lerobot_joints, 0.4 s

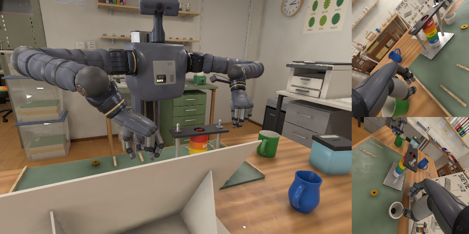R joints 97 69 -103 95 118 -55 -45, 529 -307 148, 0 1 -100, 47 88 1, 36, tips 15 21 124, 23 72 126, 6 72 125, -10 40 66, -22 39 59. L joints 81 55 -85 127 58 -64 47, 473 126 140, 0 0 -100, -86 52 0, 11, tips 15 -34 124, 24 -60 126, 6 -60 126, -10 -40 66, -21 -39 59. Torso joints 592. Base. Camera 977 -500 411, -79 53 -31, 55 84 2
{"right_j1.pos": 97.3, "right_j2.pos": 68.8, "right_j3.pos": -102.9, "right_j4.pos": 95.4, "right_j5.pos": 117.8, "right_j6.pos": -54.9, "right_j7.pos": -44.9, "right_grip.pos": 37, "right_thumb_x.pos": 15.2, "right_thumb_y.pos": 21.0, "right_thumb_z.pos": 124.4, "right_index_x.pos": 23.4, "right_index_y.pos": 72.2, "right_index_z.pos": 125.6, "right_middle_x.pos": 5.9, "right_middle_y.pos": 71.6, "right_middle_z.pos": 125.0, "right_ring_x.pos": -10.0, "right_ring_y.pos": 40.1, "right_ring_z.pos": 65.6, "right_little_x.pos": -21.6, "right_little_y.pos": 39.3, "right_little_z.pos": 59.4, "left_j1.pos": 80.9, "left_j2.pos": 54.6, "left_j3.pos": -85.2, "left_j4.pos": 126.6, "left_j5.pos": 58.2, "left_j6.pos": -63.5, "left_j7.pos": 46.8, "left_grip.pos": 11, "left_thumb_x.pos": 15.2, "left_thumb_y.pos": -34.2, "left_thumb_z.pos": 124.5, "left_index_x.pos": 23.7, "left_index_y.pos": -60.1, "left_index_z.pos": 125.7, "left_middle_x.pos": 6.4, "left_middle_y.pos": -60.2, "left_middle_z.pos": 125.6, "left_ring_x.pos": -9.6, "left_ring_y.pos": -40.2, "left_ring_z.pos": 66.2, "left_little_x.pos": -21.2, "left_little_y.pos": -39.4, "left_little_z.pos": 59.4, "t1.pos": 592.3, "forward.pos": 0.0, "left.pos": 0.0, "turn_left.pos": 0.0}

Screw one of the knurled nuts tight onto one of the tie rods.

{"right_j1.pos": 92.3, "right_j2.pos": 73.0, "right_j3.pos": -108.1, "right_j4.pos": 108.5, "right_j5.pos": 108.6, "right_j6.pos": -42.7, "right_j7.pos": -38.3, "right_grip.pos": 36, "right_thumb_x.pos": 15.3, "right_thumb_y.pos": 21.7, "right_thumb_z.pos": 124.6, "right_index_x.pos": 23.5, "right_index_y.pos": 72.5, "right_index_z.pos": 125.6, "right_middle_x.pos": 6.0, "right_middle_y.pos": 71.3, "right_middle_z.pos": 125.3, "right_ring_x.pos": -10.0, "right_ring_y.pos": 40.1, "right_ring_z.pos": 65.7, "right_little_x.pos": -21.3, "right_little_y.pos": 39.3, "right_little_z.pos": 59.5, "left_j1.pos": 80.7, "left_j2.pos": 54.6, "left_j3.pos": -85.4, "left_j4.pos": 126.6, "left_j5.pos": 57.8, "left_j6.pos": -63.3, "left_j7.pos": 46.8, "left_grip.pos": 11, "left_thumb_x.pos": 15.2, "left_thumb_y.pos": -34.3, "left_thumb_z.pos": 124.5, "left_index_x.pos": 23.6, "left_index_y.pos": -60.2, "left_index_z.pos": 125.7, "left_middle_x.pos": 6.4, "left_middle_y.pos": -60.3, "left_middle_z.pos": 125.6, "left_ring_x.pos": -9.6, "left_ring_y.pos": -40.1, "left_ring_z.pos": 66.2, "left_little_x.pos": -21.0, "left_little_y.pos": -39.3, "left_little_z.pos": 59.4, "t1.pos": 594.6, "forward.pos": 0.1, "left.pos": 0.0, "turn_left.pos": 0.0}
